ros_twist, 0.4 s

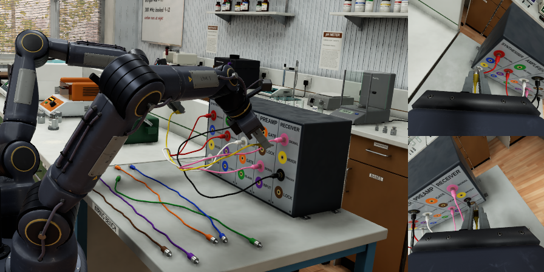R 605 -204 223, 71 3 -70, -26 -92 -30, 12. L 604 263 226, 71 0 -71, 30 -90 31, 12. Base. Camera -159 -1134 496, 52 83 -22, 85 -52 7

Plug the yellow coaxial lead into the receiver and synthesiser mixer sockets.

right_twist: {linear: {x: 0.092, y: 0.023, z: 0.046}, angular: {x: 0.15, y: -0.11, z: 0.50}}
right_gripper: {position: 0.000}
left_twist: {linear: {x: 0.096, y: -0.019, z: 0.037}, angular: {x: -0.13, y: -0.11, z: -0.57}}
left_gripper: {position: 0.000}
cmd_vel: {linear: {x: 0.000, y: 0.000}, angular: {z: 0.000}}
